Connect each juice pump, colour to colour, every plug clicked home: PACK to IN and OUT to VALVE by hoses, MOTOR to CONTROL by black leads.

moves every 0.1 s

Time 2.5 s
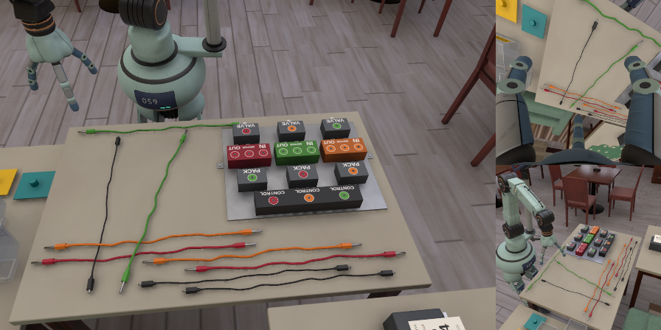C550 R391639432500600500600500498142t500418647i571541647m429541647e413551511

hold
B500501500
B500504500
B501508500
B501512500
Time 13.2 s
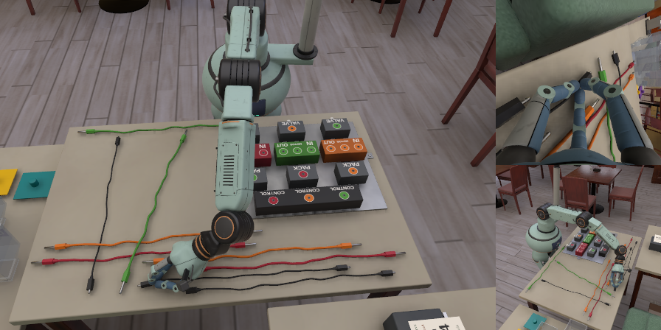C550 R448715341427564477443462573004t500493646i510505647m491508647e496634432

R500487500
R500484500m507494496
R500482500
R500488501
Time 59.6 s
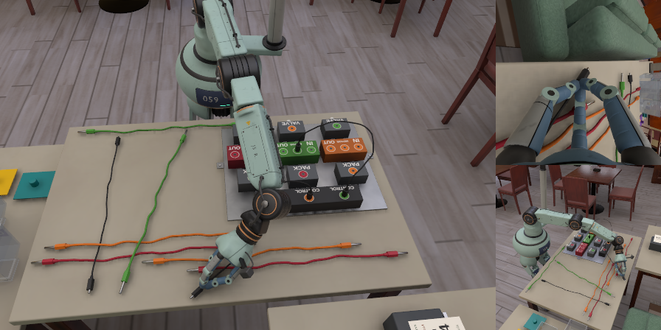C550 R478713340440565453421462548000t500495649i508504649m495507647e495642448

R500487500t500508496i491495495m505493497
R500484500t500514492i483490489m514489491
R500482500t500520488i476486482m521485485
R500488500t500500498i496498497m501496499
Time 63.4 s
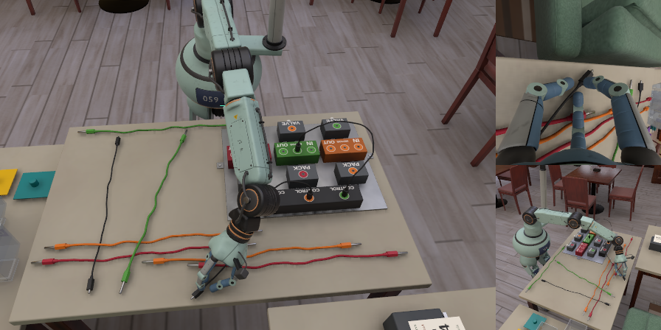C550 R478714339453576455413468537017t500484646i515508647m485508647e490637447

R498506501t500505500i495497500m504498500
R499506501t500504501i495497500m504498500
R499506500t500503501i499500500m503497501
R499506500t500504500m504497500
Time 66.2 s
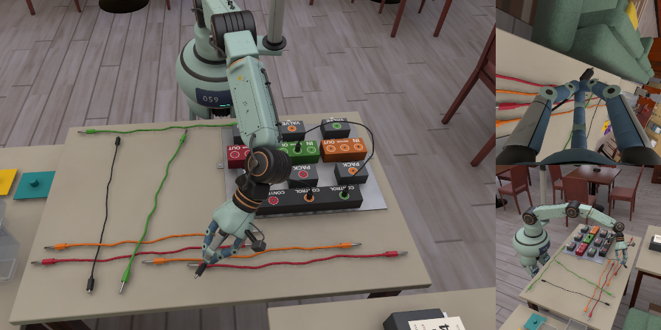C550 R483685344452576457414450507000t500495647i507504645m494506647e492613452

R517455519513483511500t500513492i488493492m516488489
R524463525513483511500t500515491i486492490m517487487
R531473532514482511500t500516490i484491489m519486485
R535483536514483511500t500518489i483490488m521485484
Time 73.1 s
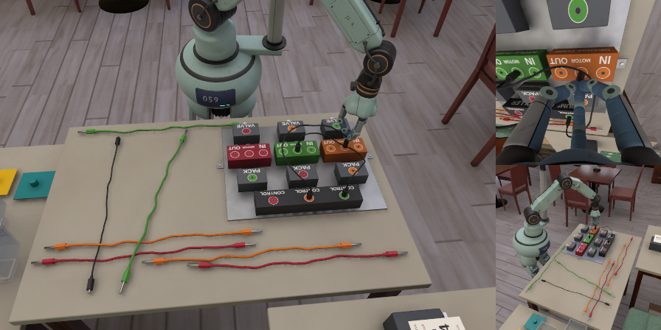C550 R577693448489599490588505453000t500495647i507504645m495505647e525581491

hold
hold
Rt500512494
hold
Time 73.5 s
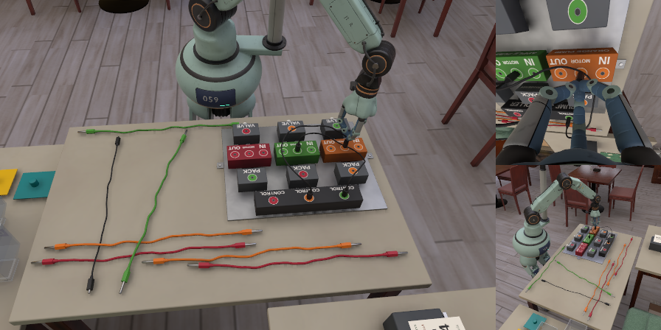C550 R577693448490599491588505453000t500495647i507504645m495505647e525581491

Rt500512493
hold
R500503500
R500506500
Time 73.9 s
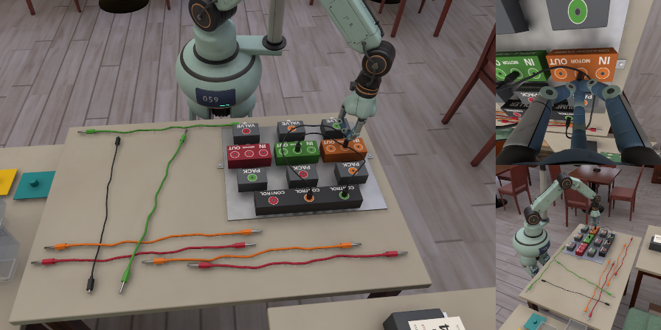C550 R577693448490599491588505453000t500495647i507504646m495505647e525581491

R501509500
R501512500t500511494i489493493m513490491
R500514500t500507497i495497497m508493495
R499516500
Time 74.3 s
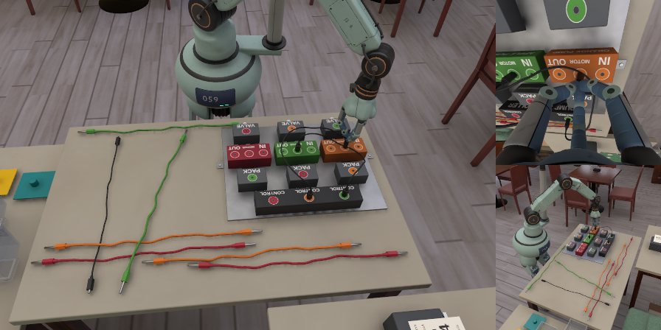C550 R578695447490599490588504453000t500496647i507505646m495505647e525582491

R499518501
R500518501
hold
R501517501501500501500
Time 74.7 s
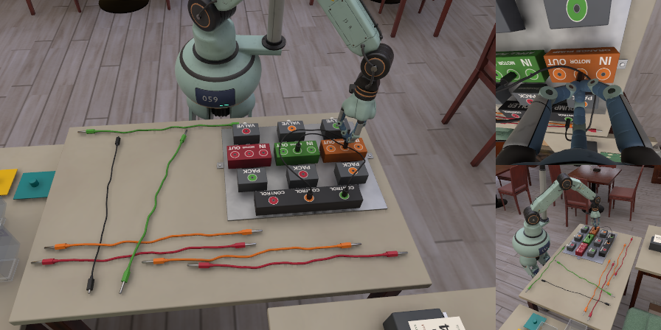C550 R577695447490599490588504453000t500496646i507505646m495506646e525582491

hold
hold
R500513500m508493496
R500509499t500501498i498498498m503495497
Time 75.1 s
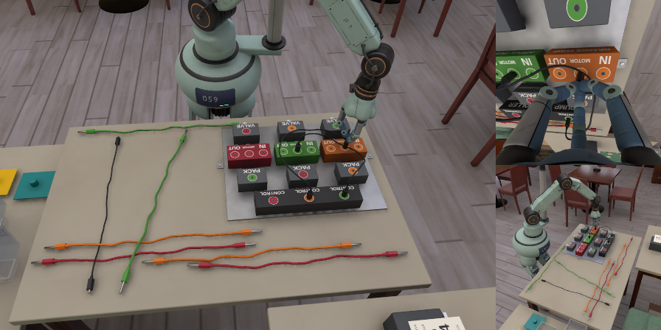C550 R577695447490599490588504453000t500496646i508505646m495506647e525582491

R500507499t500491500i504502500m495500499
R500504500t500485500i509504501m489504500
R500502501t500485501m488505501
R500500501t500486502i506503501
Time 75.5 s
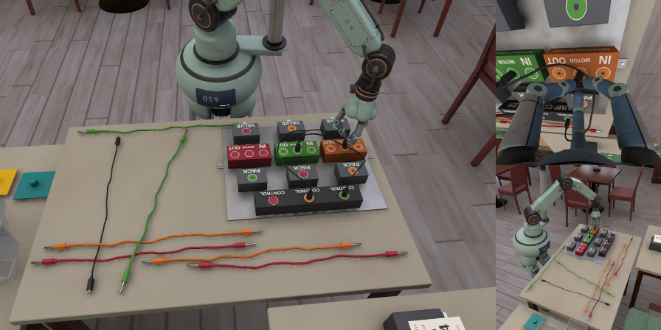C550 R578695447490599490588505453014t500487644i514508646m486508646e525582490

R500501501t500488503
R499503501t500488504m499500500
R498504501t500488504
R498505502t500488505
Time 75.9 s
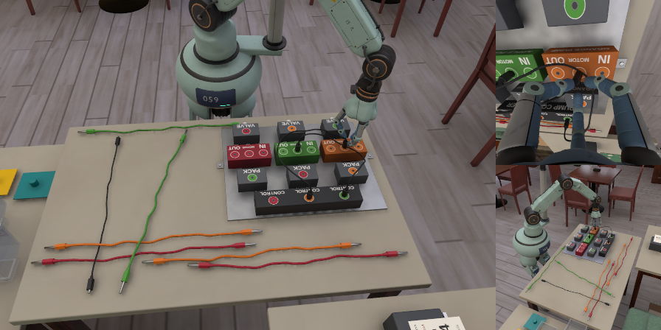C550 R578695446490599490588504453021t500484644i517510647m482510646e526583490

Rt500487505
Rt500486506
Rt500485506
Rt500485506
Rt500484506
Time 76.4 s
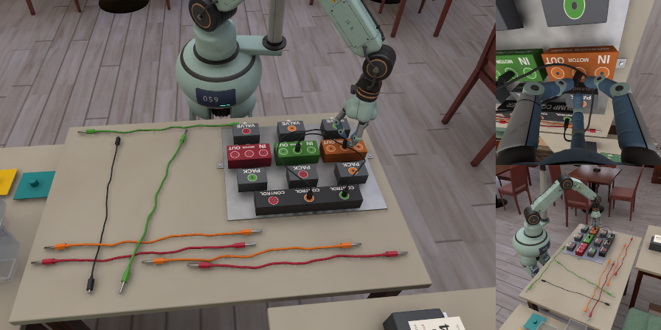C550 R578695447490599490588504453022t500483644i517510647m482510646e526583490

Rt500484507
R497505502501499500500t500476506i506504500m495504500
R497505502502493499500t500473505i507504500m494504500
R496505502504486499500t500471504
R495505502504483498500t500472504
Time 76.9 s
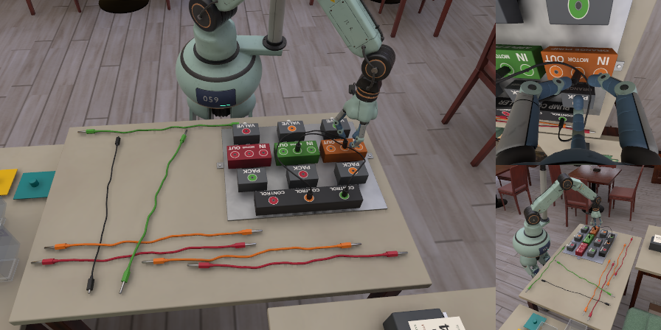C550 R579695447492599491592504460031t500480645i522513647m478513646e525582490

R495504501504482497500t500482503
R498499500504482497500t500510498
R499500500504483498500t500517498
R499500500504483498500
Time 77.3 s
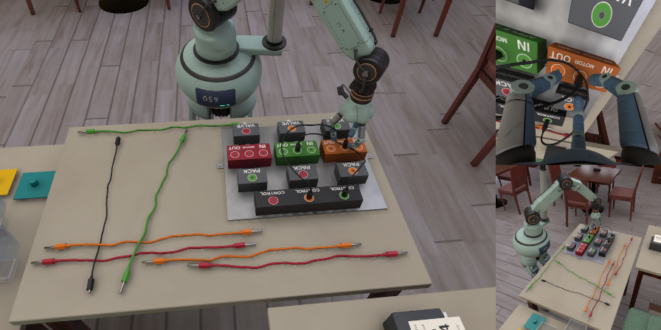C550 R577696447497600496599502486045t500463648i524514647m477514647e523581489

R499500500504484498500t500506499
R499500500502490498500
R500500500501497499500t500501499
hold
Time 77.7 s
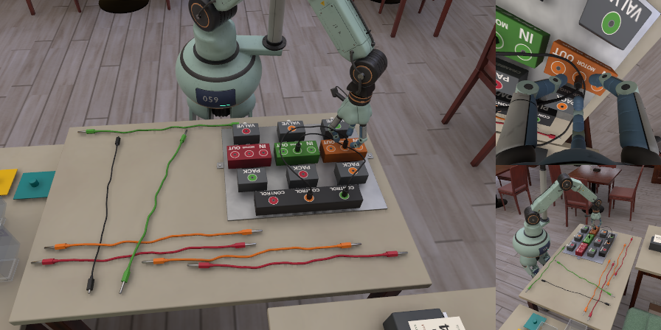C550 R577696447500600500600500505039t500472647i524514647m477514647e522581488

hold
hold
hold
R500507500
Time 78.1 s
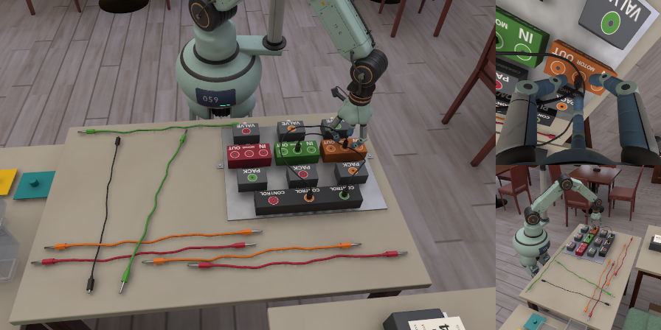C550 R577696447500600500600500505039t500472646i524514647m477514647e522581488

R500514500
R500516500
R500514500
R500511501
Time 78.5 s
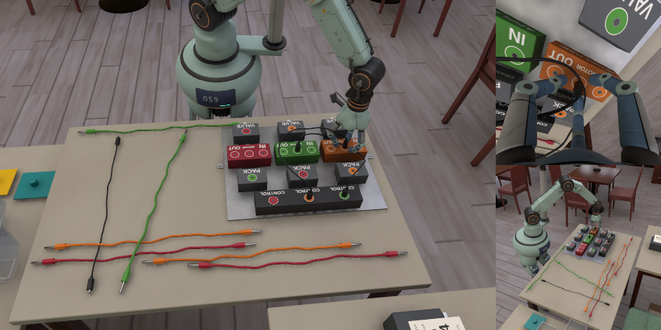C550 R577702447500600500600500505039t500472646i524514647m477514647e524584486

R500508501
R501505503
R503505506
R504505508i499500500m501500500
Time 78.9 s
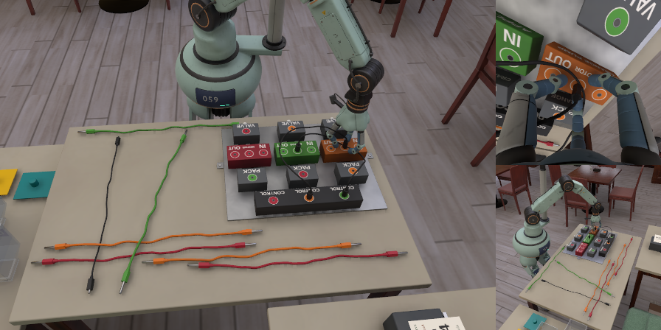C550 R577703448500600500600500505038t500472646i522512646m475512646e524585486

R504505509t500505499i495498498m507498498
R504505509t500509497i490495496m512495496
R504504509t500510497i489494495m514494495
R505504509t500504499i497498499m507498498
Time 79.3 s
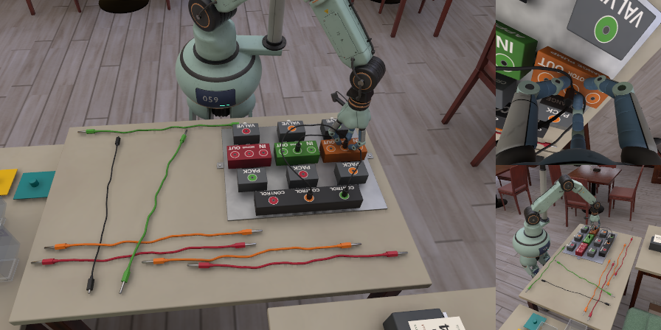C550 R579704451500600500600500505022t500479644i514508642m482509644e525584488

R504503509t500501501i502501502m502500500
R503501507t500499501i504502503m501502501
R501499503i504502502m500502501
R498495497t500499501
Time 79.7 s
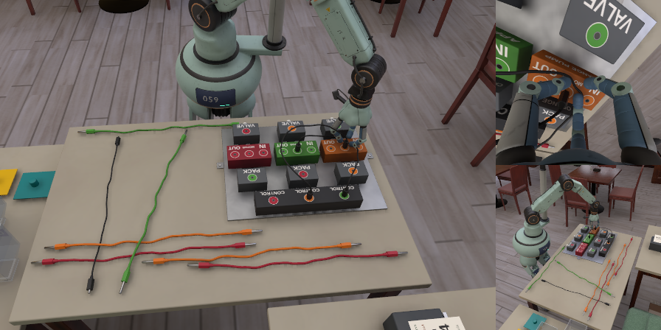C550 R580704453500600500600500505024t500479645i516509644m482510645e526584489

R495489491t500499501i502501501m499501501
R494486487t500498501i502501501
R493487487t500499501m499501501
R495489491t500495501i506503501m495503501
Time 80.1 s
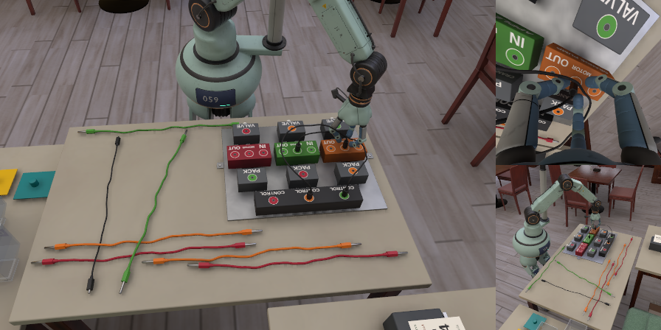C550 R577699449500600500600500505028t500477646i518511645m481510646e523582488

R498493495m495503501
R500497498
hold
hold
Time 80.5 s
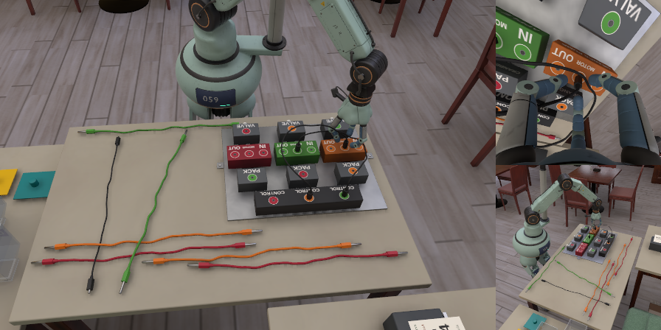C550 R577697447500600500600500505038t500473647i523513646m477513646e522581488

hold
hold
hold
hold
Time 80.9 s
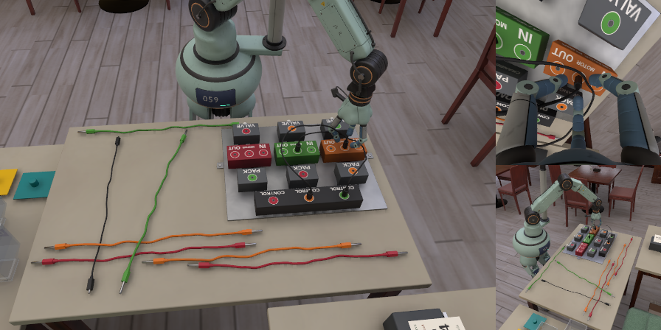C550 R577697447500600500600500505038t500473647i524513646m477513646e522581488

hold
hold
hold
hold
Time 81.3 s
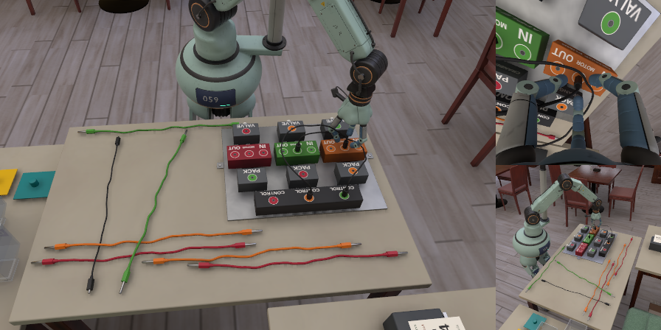C550 R577697447500600500600500505038t500473647i524513646m477513646e522581488

Rt500505500i497498500m504498500
Rm503499500
Rt500505498i494497498m506497498
Rt500505500i496498500m504498500
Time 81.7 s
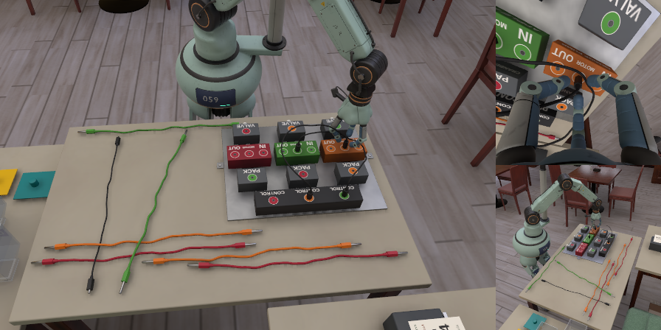C550 R577697447500600500600500505030t500477646i520511646m480512646e522581488

hold
Rt500503501i498499501m502498501
Rt500504500i497498500m504498500
Rt500503500i496498500
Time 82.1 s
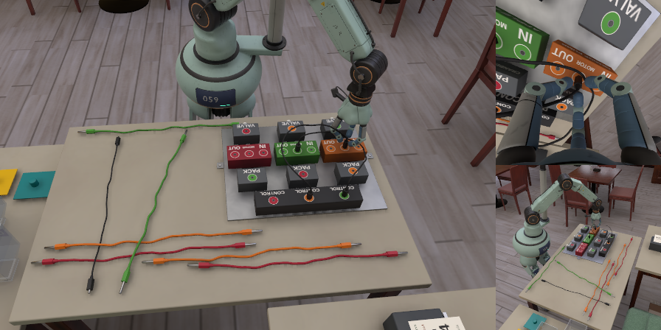C550 R577697447500600500600500505021t500482647i517510646m484509647e522581488

Rt500503499i496498499m504498499
Rt500501500i498499500m501499500
hold
Rt500499501i500500501
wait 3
R500500499t500506500i495497500m504498501
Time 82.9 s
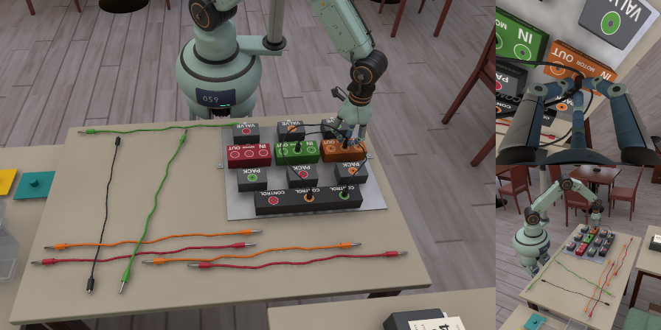C550 R577697447500600500600500505016t500484647i514508647m486508646e522581488

R500500498m504498501
Rt500506500i495497500m505497500
Rt500506499i494497499m506497499
R500501500t500502499i498499499m502499499
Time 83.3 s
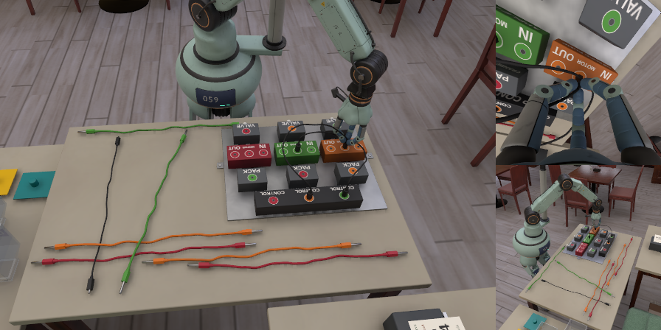C550 R577696447500600500600500505006t500490647i510506648m491506647e522581488

R500502500t500508496i490494494m509495495
R500505500
R500508500i490494495
R500511501t500508496i489494494m509494495
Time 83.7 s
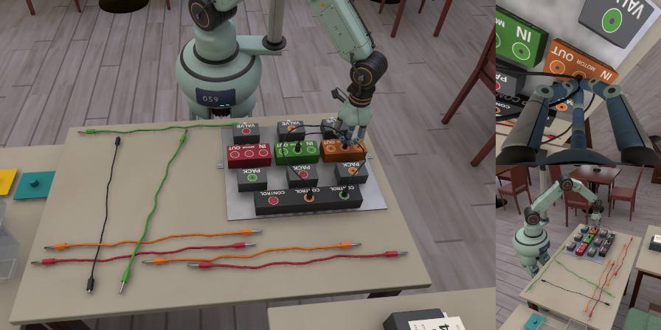C550 R577697447500600500600500505004t500491647i510506647m492505647e522582487

R500512501i488493493m511494494
R500515501t500509496i487493493m512493494
R500518501t500510495i486492492m512493493
Rt500510495i485492491m513493492
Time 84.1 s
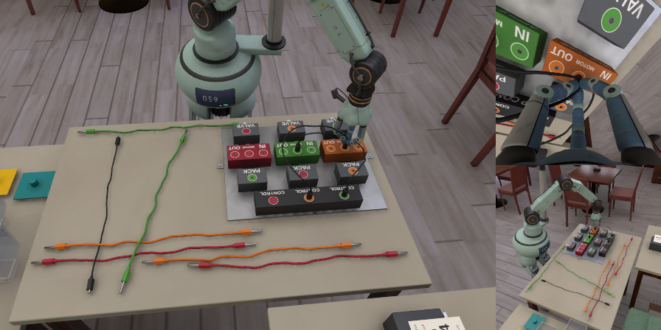C550 R577697447501600499600499505002t500493646i510505647m492504646e522582487

R499519500i484492491m514492492
Rt500511494i483491490m515491491
Rt500512494i482490489m516491490
R500517500m517491490
R500513500t500507496i487493492m511494493
R500508500t500497499i497499497m501500498
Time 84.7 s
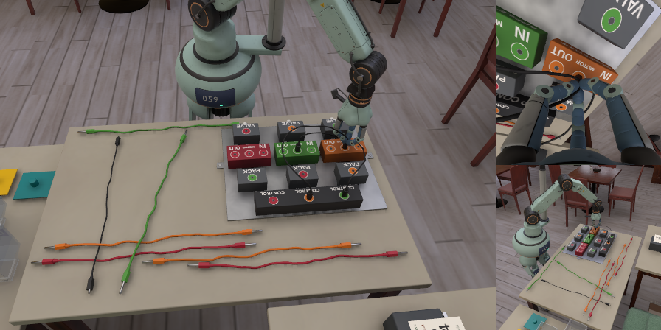C550 R577697447501600499600499505002t500493646i510505646m492504646e522582487

R500504500t500491501i505504500m494504501
R500499500t500490502i506504501m492505502
R500491500t500491502i506504501m492505502
R500483500t500496500i503502500
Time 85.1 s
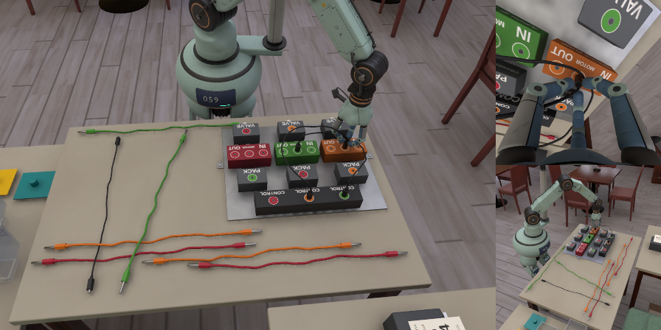C550 R577697447500600500600500505016t500484647i514508646m487508646e522581488

R499473500t500499500i501501500m499501500
R500463500t500501500
R500454500501499500500i499500500m501499500
R498450500503499499500
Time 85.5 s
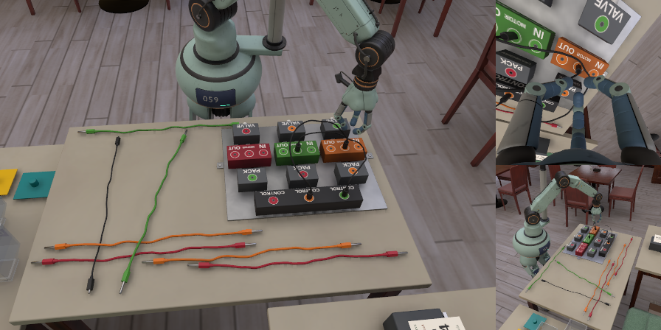C550 R577681447500600500600500505020t500482647i516509646m484509647e517575492

R486453500506498498500
R473461500508498498500
R460478502509497497500
R450494503509497497500
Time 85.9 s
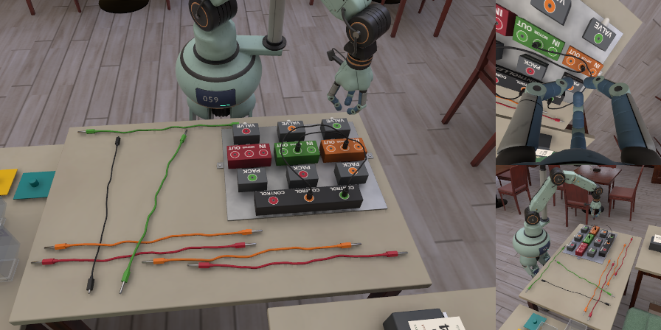C550 R569665447503600509600496508019t500482647i515509646m485509647e506567495

R446503503509497498500
R446505503509497498500
R447506503509498498500
R446506503509498498500
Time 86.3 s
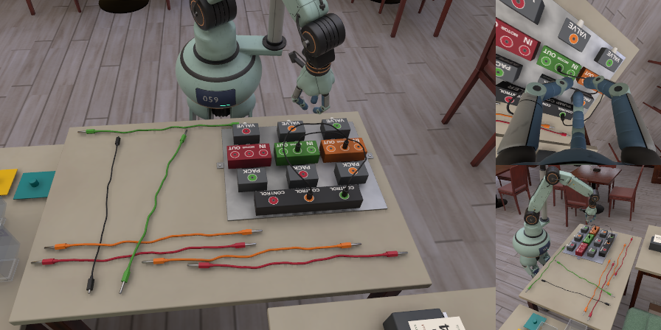C550 R543666449508597524599490511019t500482647i515509646m485509646e494562495

R446505503508497497500
R446505503508497497500
R447505503509497498500
R448506503509497498500
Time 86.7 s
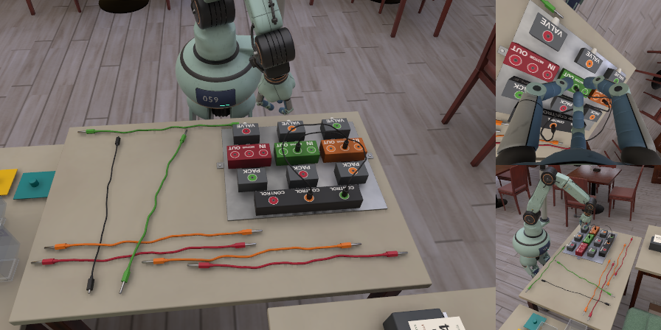C550 R519668451511592536598483513019t500482647i515509646m485509646e485561494

R447506503508497498500
R446506503508497498500
R445506503509497498500
R446506503509497498500
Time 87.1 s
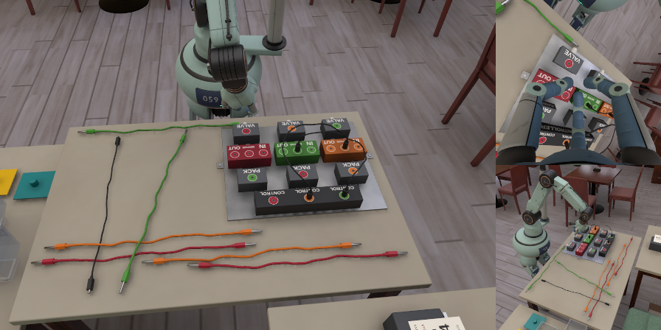C550 R496670452514586548596477515019t500482647i515509646m485509646e477563489

R447508503508497498500
R448512503508497499500
R451519503509497499500
R454526502509497498500
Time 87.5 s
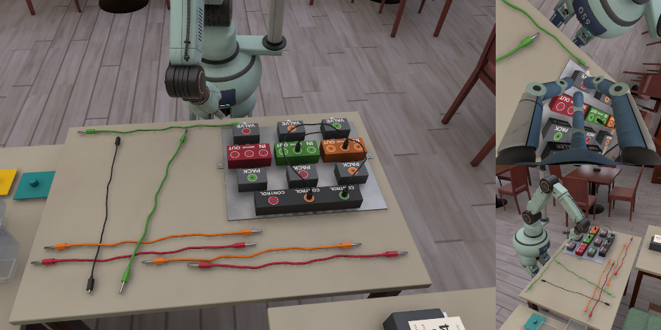C550 R476674454515580558595472515019t500482647i515509646m485509646e468569481

R458533501508496498500
R462538502508496498500
R463541503508497498500
R466541502508497498500
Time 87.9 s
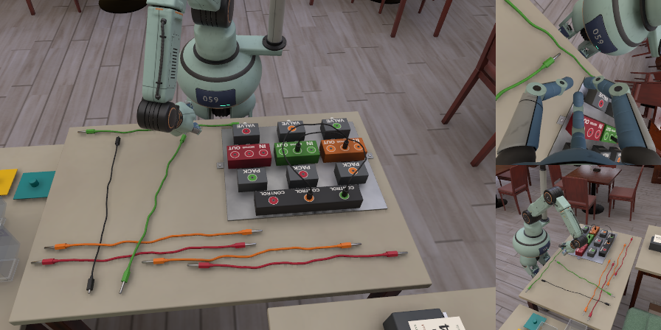C550 R456691455515570570592465515019t500482647i515509646m485509646e459583468

R472539501506497498500
R480534501504498499500
R489525501502499500500
R496518501
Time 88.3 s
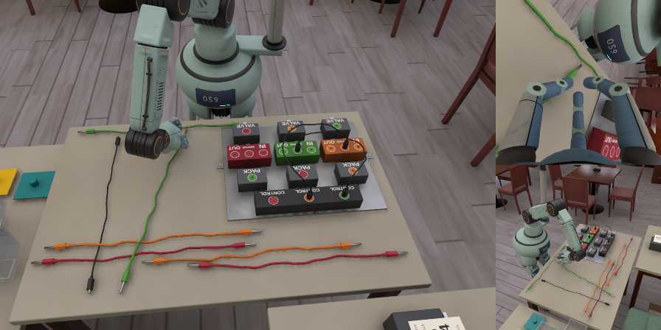C550 R446705456515564576591461515019t500482647i515509646m485509646e452597459

R499509500
R500503500
hold
hold
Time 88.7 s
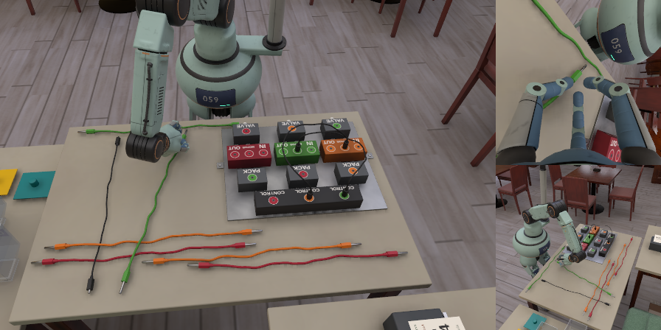C550 R446708456514564575591462515019t500482647i515509646m485509646e452599459

R501506502500501500500
R501513505500502500500
R500514504
R500512502500501500500
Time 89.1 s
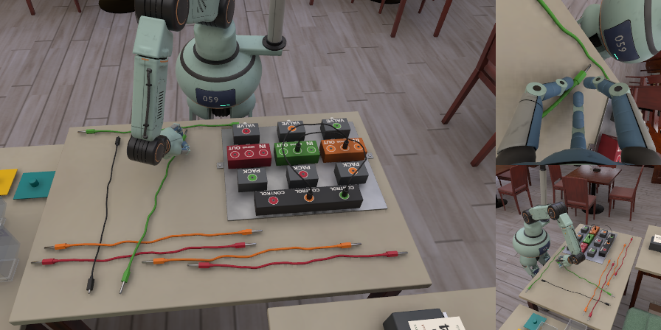C550 R446712457516564575591462513019t500482647i515509646m485509646e451601458

R500509501
R500507500
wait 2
Rt500498501
Rt500497501
R501502500t500503501i496498500m504497500
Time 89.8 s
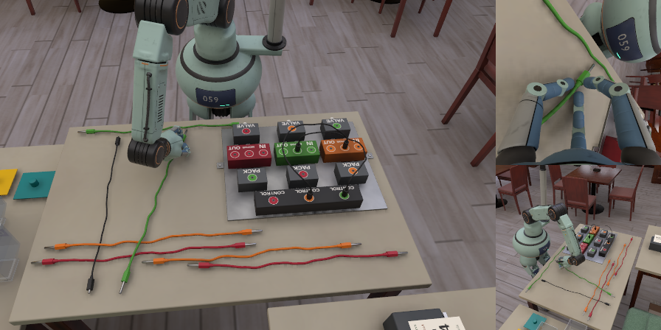C550 R446714457516564575592462513018t500484646i515509646m485509646e451603457

R501503500
R501504500t500503501i496497500m504497500
R501504500t500503501i496497500m504497500
R501504500t500503501i496497500m503497500
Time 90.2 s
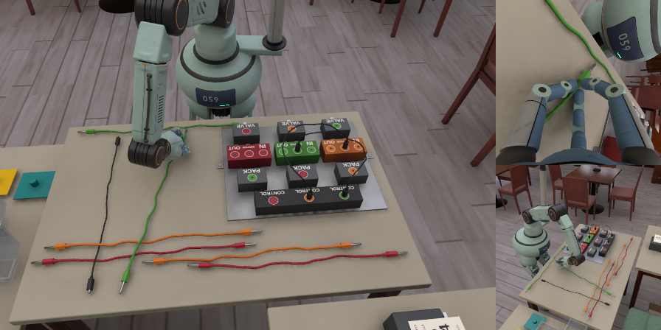C550 R446715457516564575592462513007t500490646i511506647m490507647e451604456

Rt500503501i496498500m504496500
Rt500504501i495498500m500498500
Rt500499500i495497500
Ri495497500
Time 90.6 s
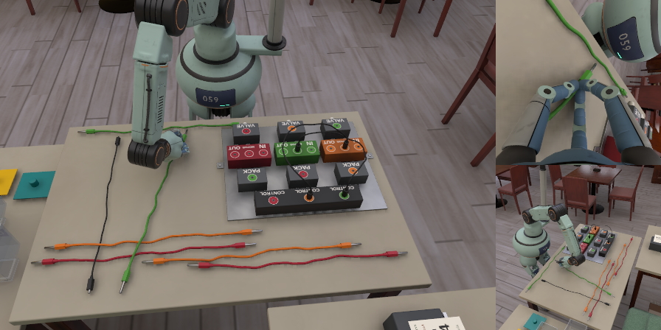C550 R446715457516564575592462513003t500493647i507505647m491509648e451604456

R502500502t500502499i498498498m502496498
R501496501t500508497i491495494m509492495
R500491501
R500487500
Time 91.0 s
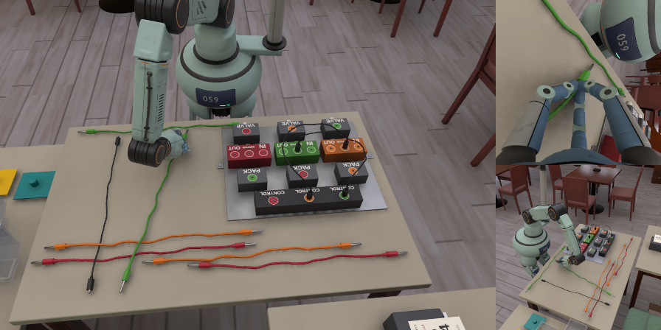C550 R447713457516564575591462513000t500493647i504503646m491508648e451602457

R500484500i494496496
R500483500
R500488500
hold
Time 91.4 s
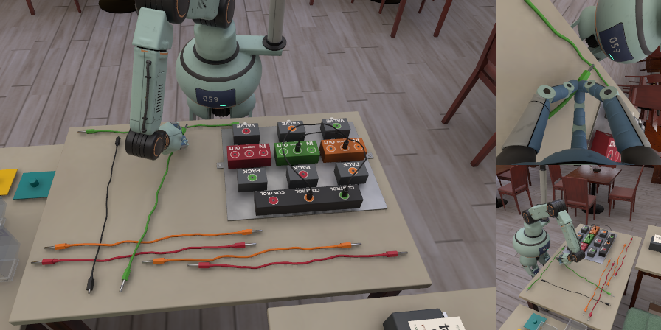C550 R447707457516564575591462513000t500493647i504503646m491508648e452597459

hold
hold
R508487499499501507500
R516474497499501515500
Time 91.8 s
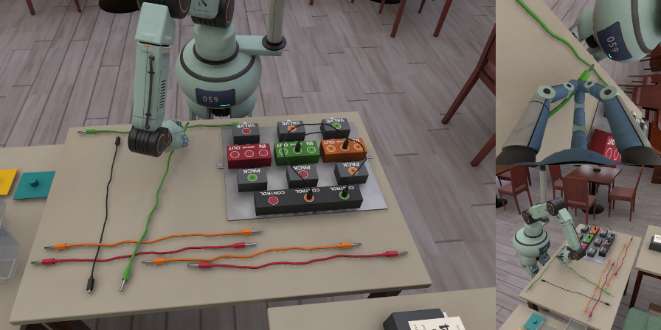C550 R449703457512566574594469513000t500493647i504503646m491508648e453595460

R523466496497502521500
R526462496495503524500
R528457496492505526500
R529455496489506527500
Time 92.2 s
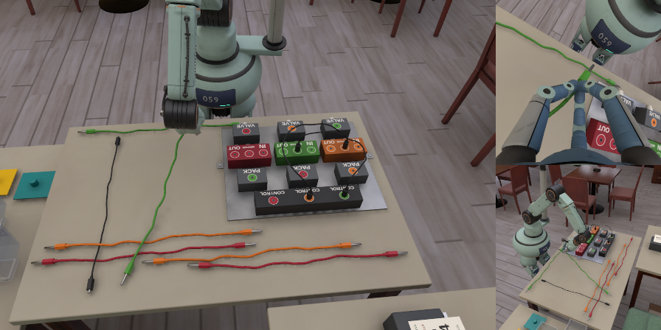C550 R458688455493572569600501509000t500493647i504503646m491508648e467579470

R532456496485507526500
R535459495483507524500
R541467494482506522500
R547477493482505520500
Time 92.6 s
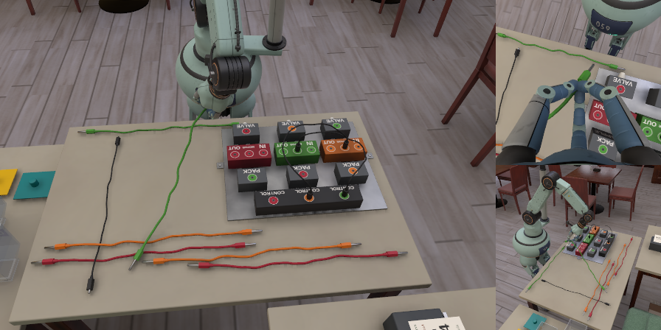C550 R475670452467582548591541493000t500493647i504503646m491508648e479565486

R552486492481505518500
R554493492480506516500
R554495492479507513500
R553496492478508511500
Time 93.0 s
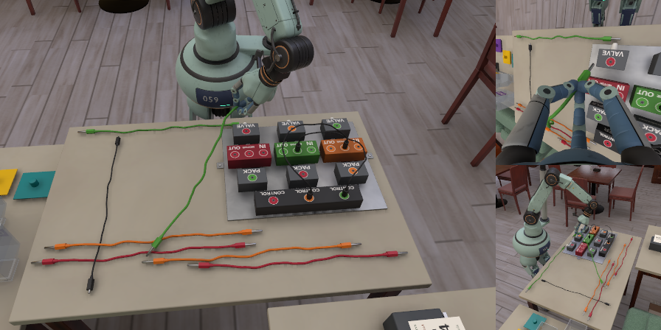C550 R499666448451584525578555470000t500492647i504503646m491508648e491563492

R552496492477509508500
R552497492475510506500
R552500492475512504500
R551506493475513503500
